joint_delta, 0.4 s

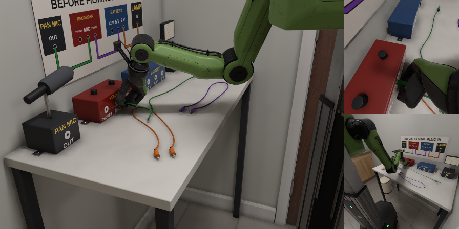R joints 7 16 102 -94 131, 507 -304 24, 60 23 -77, -38 -77 -52, 1, tips 16 35 105, 19 57 108, 6 45 63, -10 44 56. Torso joints 786. Base. Camera 366 653 419, -3 -91 -41, -100 4 -2

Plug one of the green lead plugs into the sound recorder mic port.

R502497502500494499t505520487i505478484m500499501r500500500 B500500500
